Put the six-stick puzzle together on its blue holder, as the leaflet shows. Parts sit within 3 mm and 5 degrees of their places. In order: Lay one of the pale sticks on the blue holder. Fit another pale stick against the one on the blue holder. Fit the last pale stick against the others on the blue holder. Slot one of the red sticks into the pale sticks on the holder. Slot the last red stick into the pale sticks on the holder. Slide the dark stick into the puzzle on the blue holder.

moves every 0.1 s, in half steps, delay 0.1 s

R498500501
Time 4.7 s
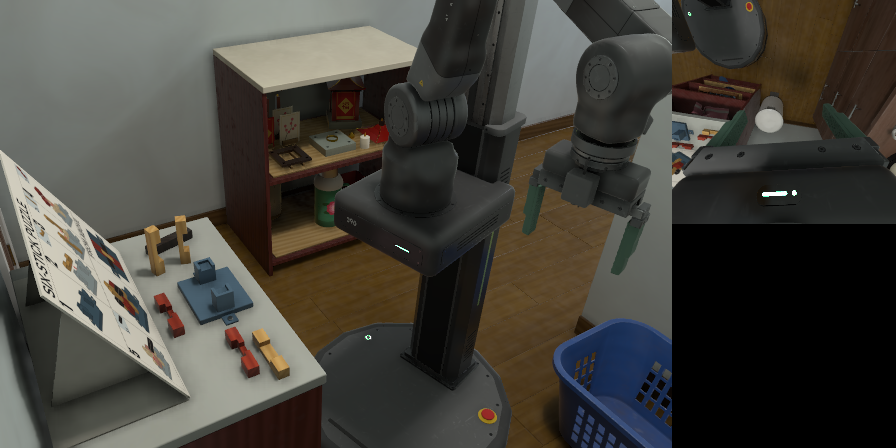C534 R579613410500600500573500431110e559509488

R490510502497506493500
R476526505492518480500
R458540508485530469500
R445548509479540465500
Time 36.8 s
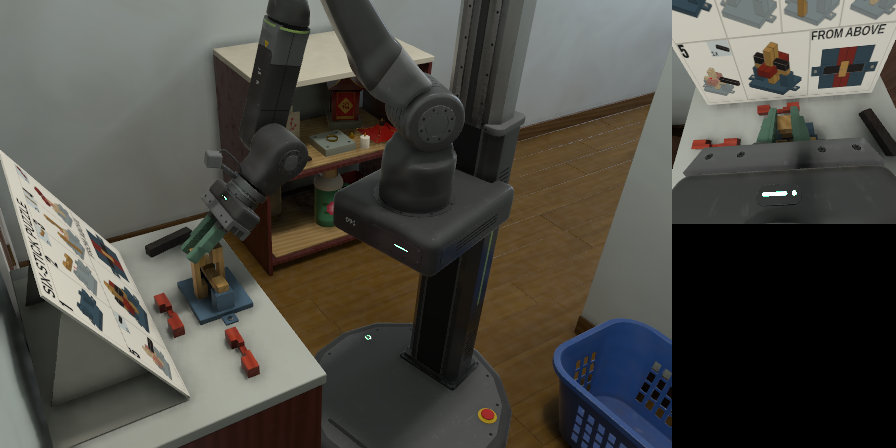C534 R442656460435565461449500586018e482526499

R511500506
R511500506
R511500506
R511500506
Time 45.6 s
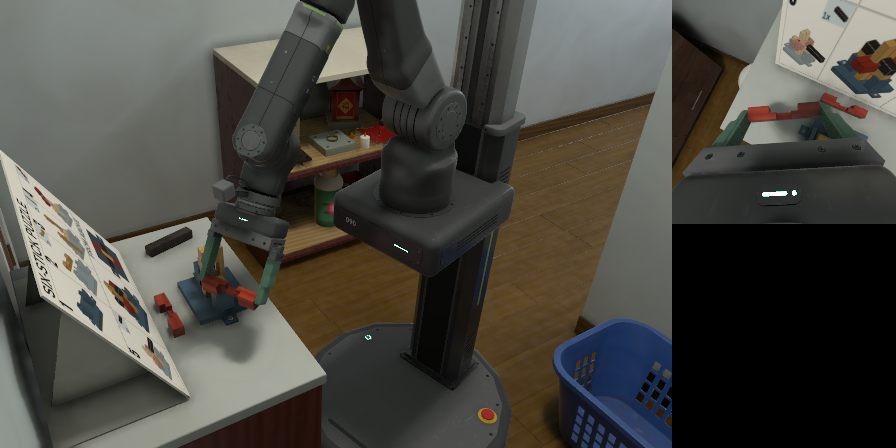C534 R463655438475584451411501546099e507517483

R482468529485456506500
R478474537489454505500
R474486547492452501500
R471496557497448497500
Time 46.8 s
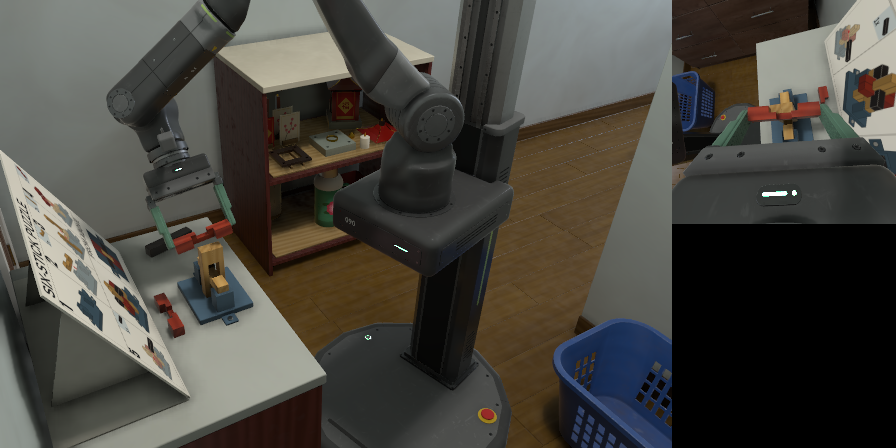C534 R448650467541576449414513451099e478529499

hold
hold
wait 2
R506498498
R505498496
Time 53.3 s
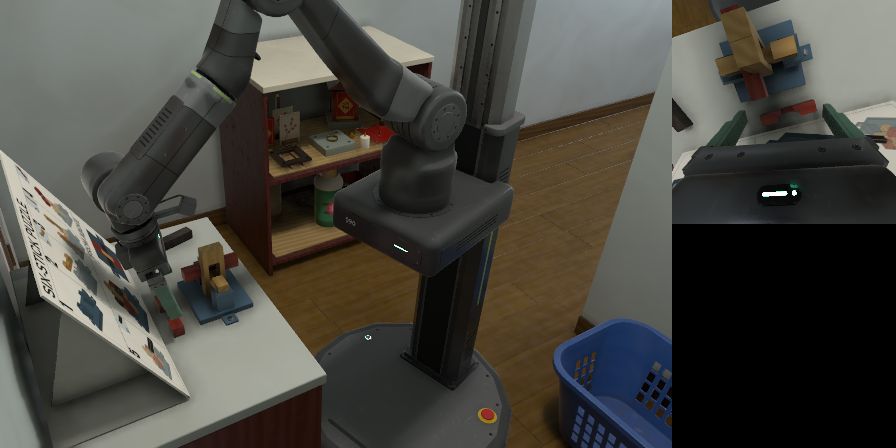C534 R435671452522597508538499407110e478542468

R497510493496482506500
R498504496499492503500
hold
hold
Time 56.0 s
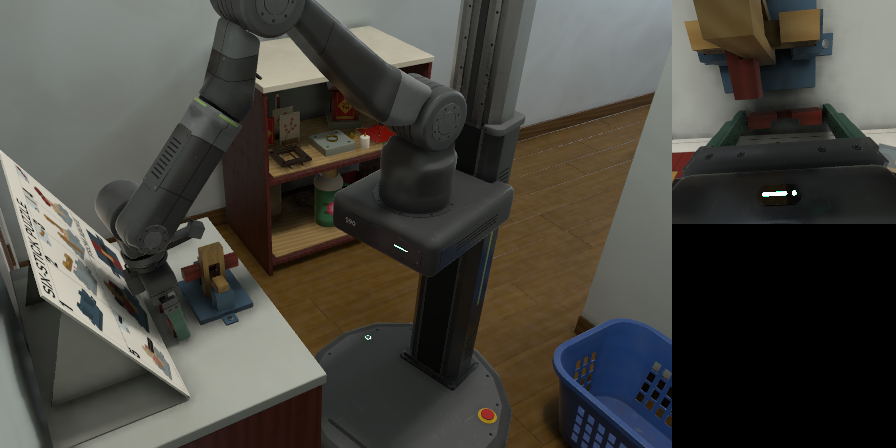C534 R435681451515598509552500415110e476548464

hold
R500498500498500501460
R500498500498500501490
R503498501500500500490
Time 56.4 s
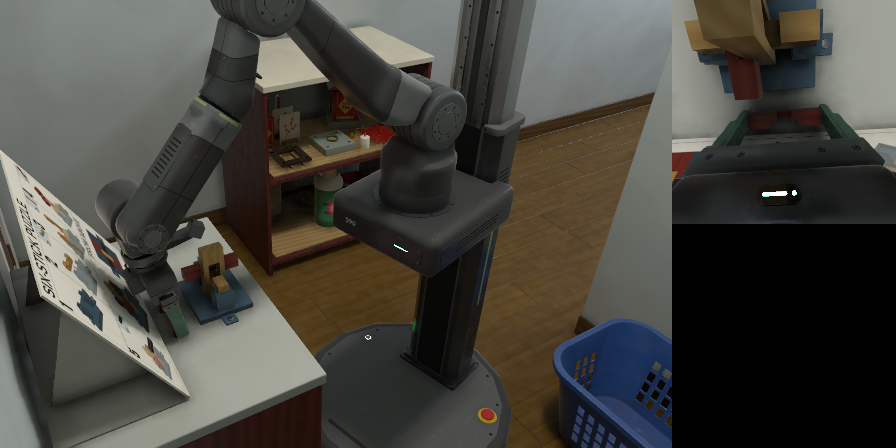C534 R435681451515598508552499415099e476548464

R503500501500500500490
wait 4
R502474499
R502448499500504500500
R503422501500510500500
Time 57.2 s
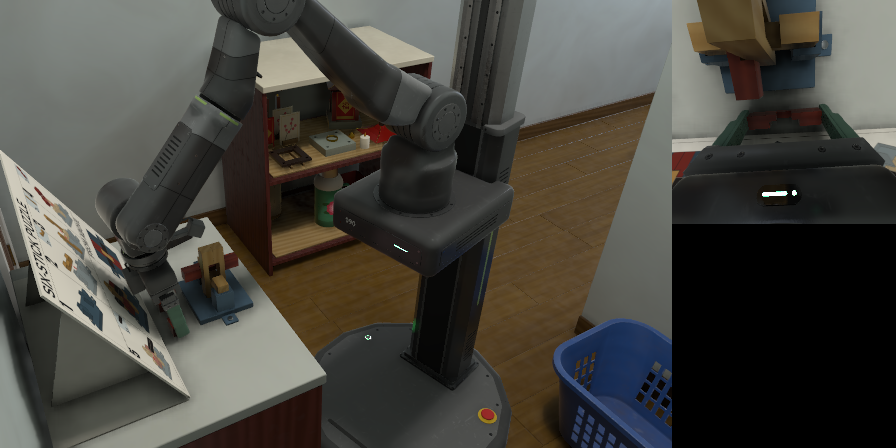C534 R435680451515598509552499415099e477546465

R503408501500516500500
R503400501500522500500
R505404502500528500500
R513426505502538499500
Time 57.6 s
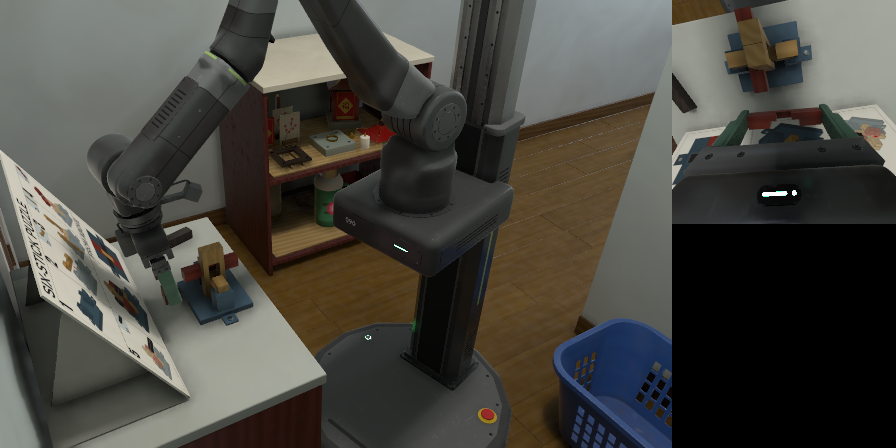C534 R435660451516599507542499409099e485535471

R519452510502548499500
R522474511500550500500
R522486512500550500500
R525494514500552500500
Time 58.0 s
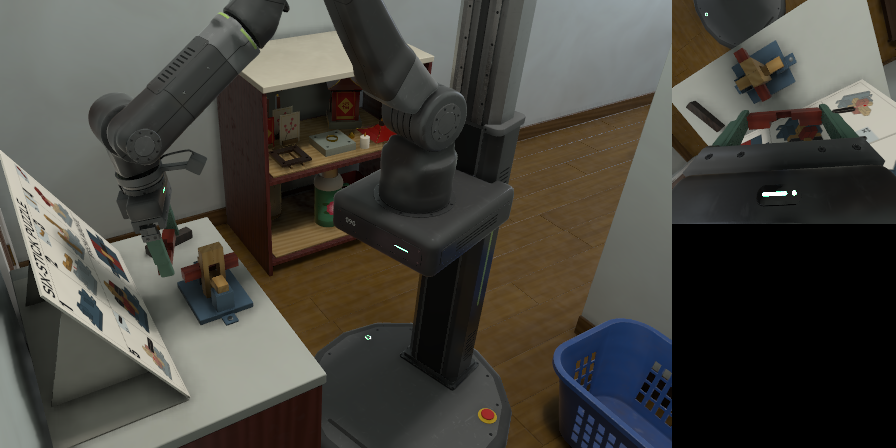C534 R438649453517598502509500400099e491527478

R525498514500552500500
R524500512500550500500
R522502512502550499500
R523504514504550498500
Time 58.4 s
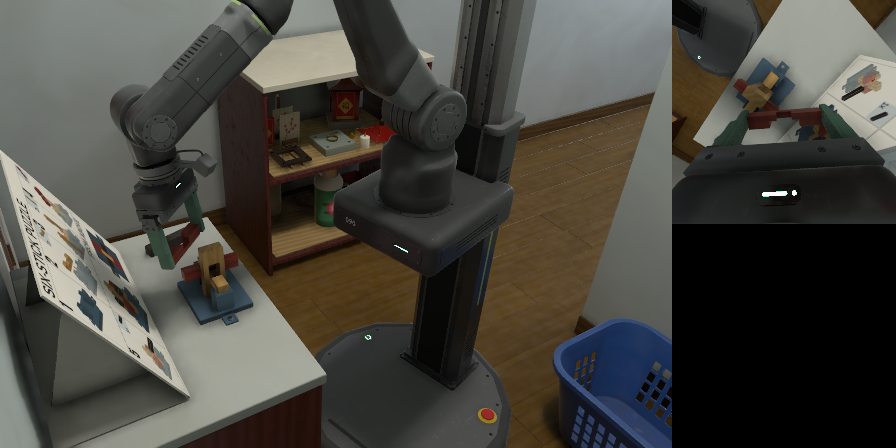C534 R443648456517598495469500405099e494523481

R523504514506550498500
R523506514507550495500
R522508512508548493500
R520508511507546491500
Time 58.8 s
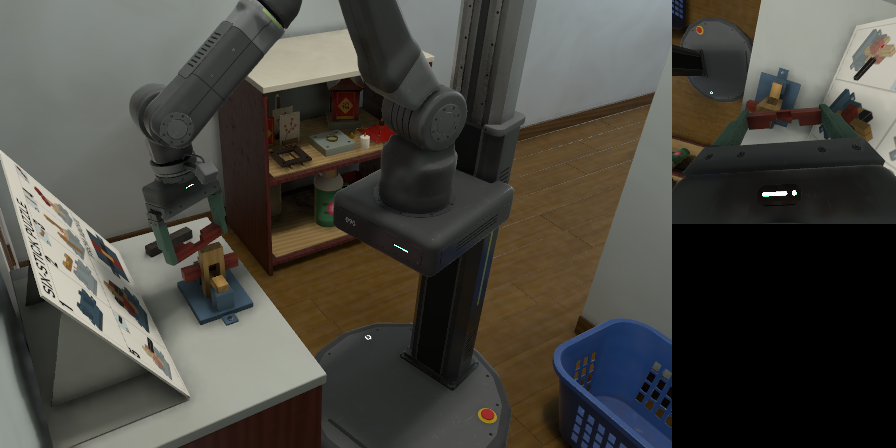C534 R448649458516598492435505424099e496522483

R519508510507540491500
R515506509506528493500
R509504505503516497500
R505500502
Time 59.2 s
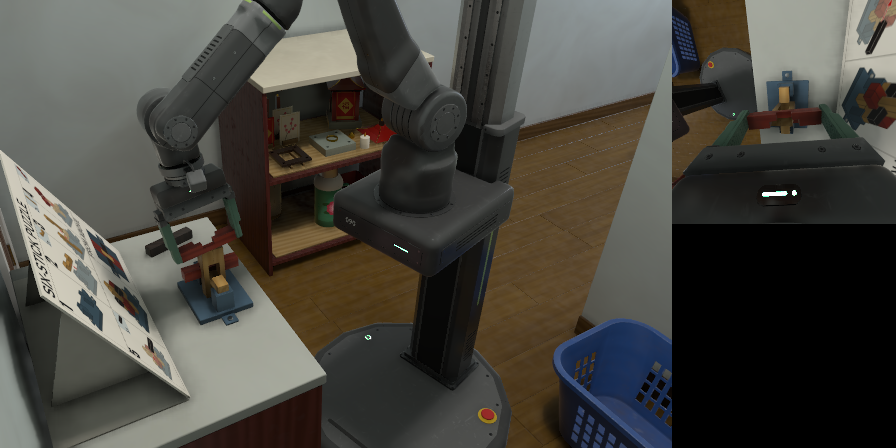C534 R452651461520598492416513447099e496522484

R504498500500502500500
R503498501
hold
hold
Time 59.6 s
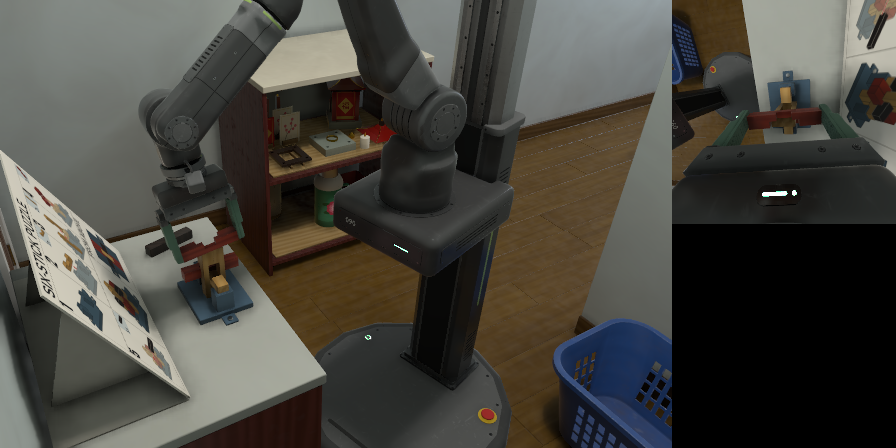C534 R452652461521598492415514450099e496522484

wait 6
R505502502
R508506503
R509508505500502500500
R509506505
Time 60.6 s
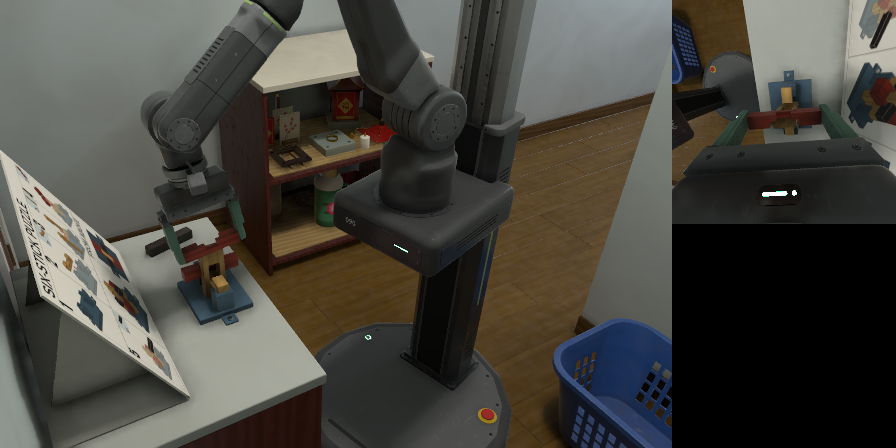C534 R453653461521598492415514450099e495522484

R505506502
R503508501
R503508501497500503500
R503506501496500506500
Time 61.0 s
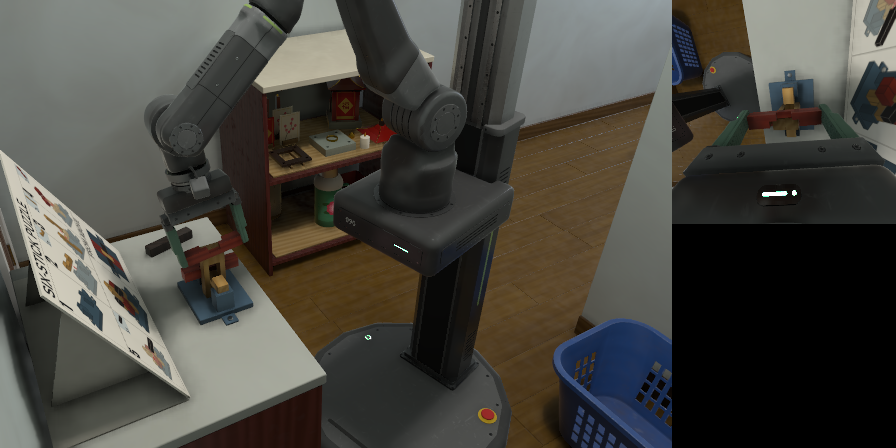C534 R454655461520598491414513450099e495523483

R501506502495500509500
R500508500494500511500
R500512500493500514500
R502518499492500512500
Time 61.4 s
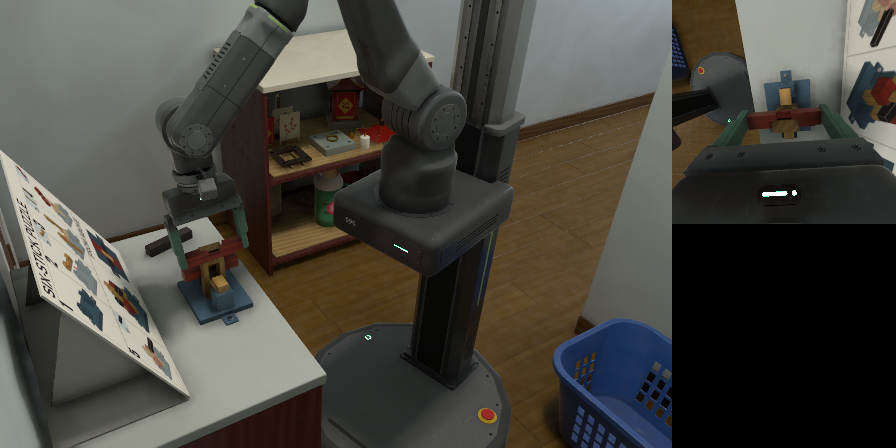C534 R453657461513598487414505450099e496522484

R502524499
R501526502499500503500
R501524502
R503518501
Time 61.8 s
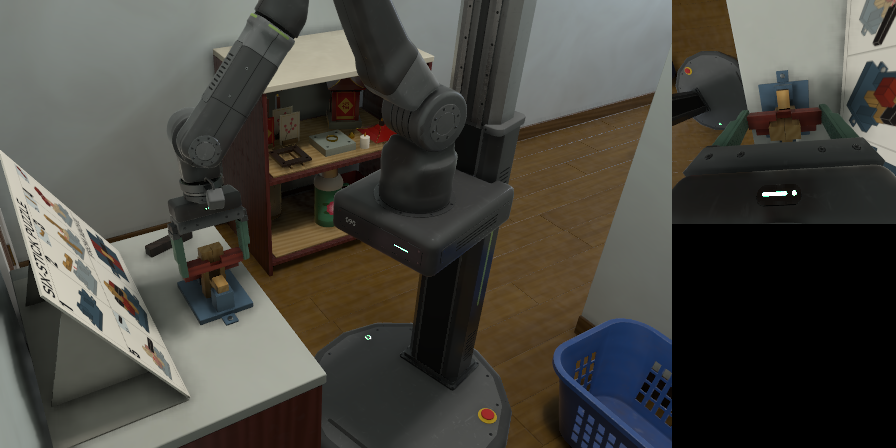C534 R453662461509598484414500450099e494523482

R502510504
R499506507
R499506507
R500506504
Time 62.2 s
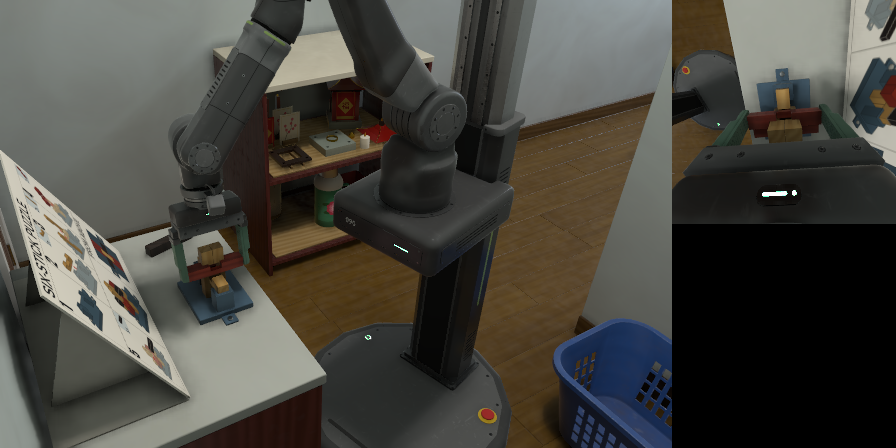C534 R453665462509598484414500450099e491525481

R501508502
R503510501
R502512499
R502510499
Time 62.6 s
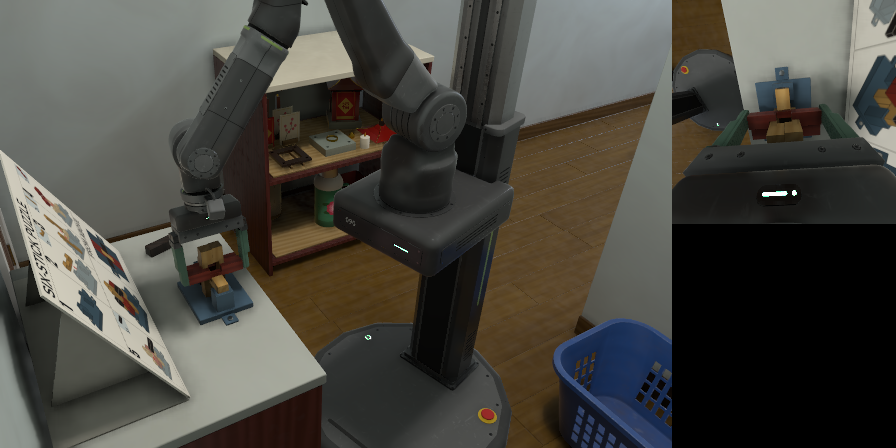C534 R453667462509598484414500450099e490527481

R502506499
hold
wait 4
R503500501500500500511
hold
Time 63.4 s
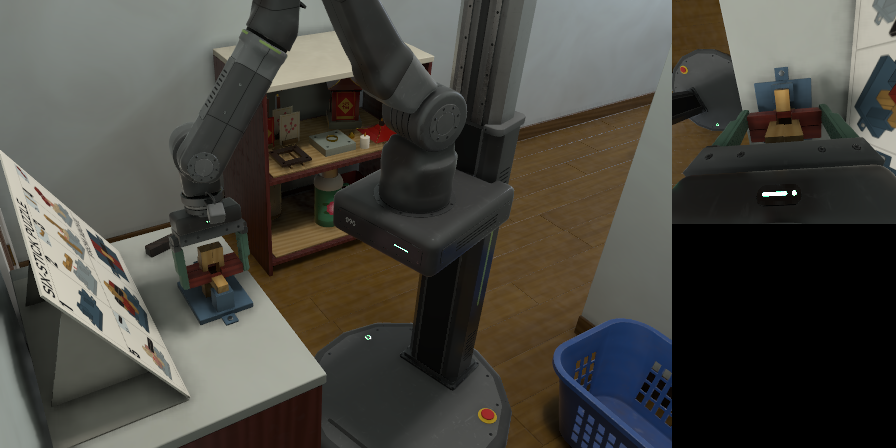C534 R453669462509598484414500450099e489528480

hold
hold
hold
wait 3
R500472504
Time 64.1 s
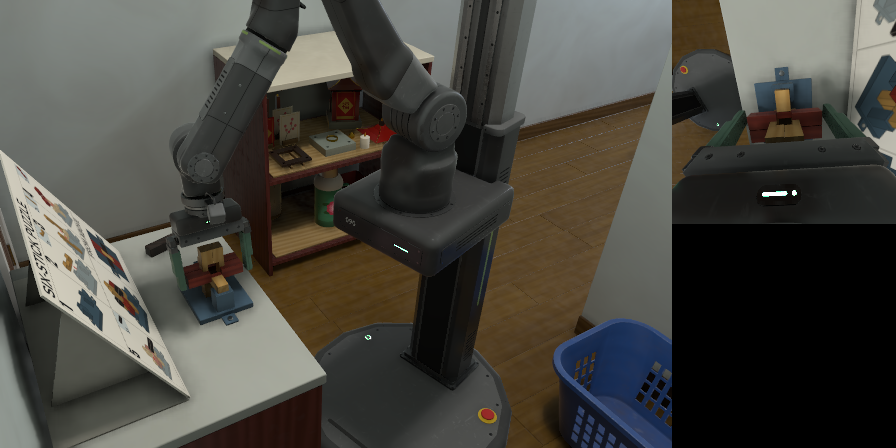C534 R453669462509598484414500450110e489528480

R497448510498502501460
R492448529492514497460
R487460547484530492460
R479474560478542489500
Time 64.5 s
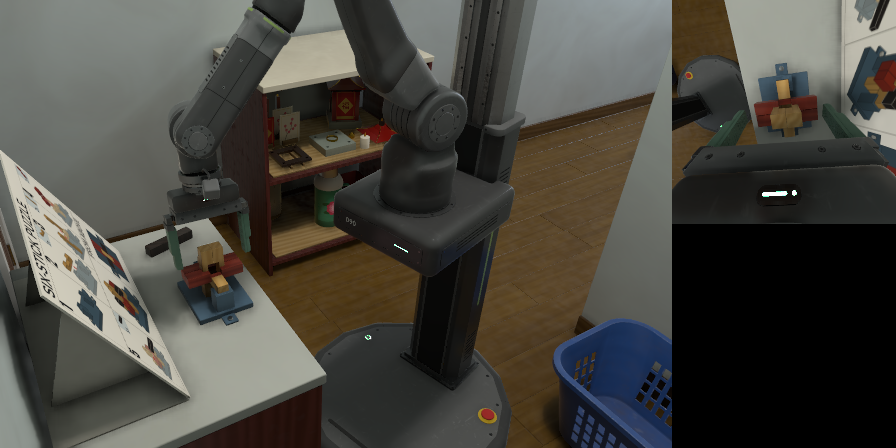C534 R451660467509597479410499457110e493523486

R477488570475546491500
R476496573472546494460
R474498573473548498468
R473498572474548500500
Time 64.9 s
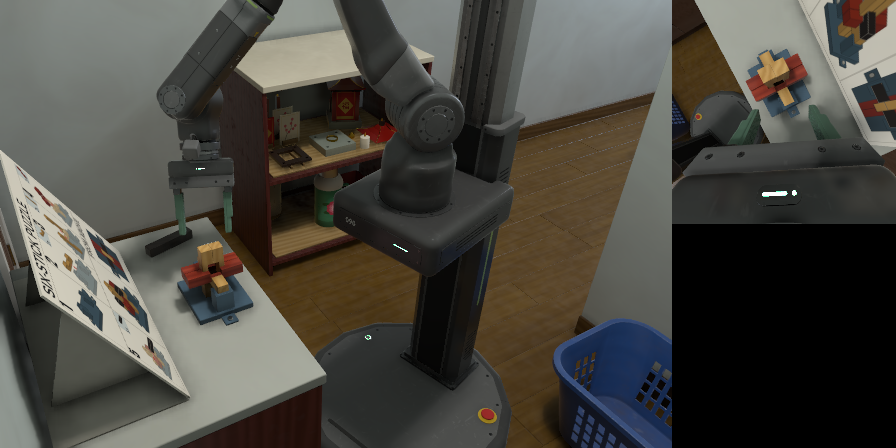C534 R446657482504590458400500491070e489521502

R473500572473546502500
R472510570472548505500
R473520565473548507500
R473532561473548509500
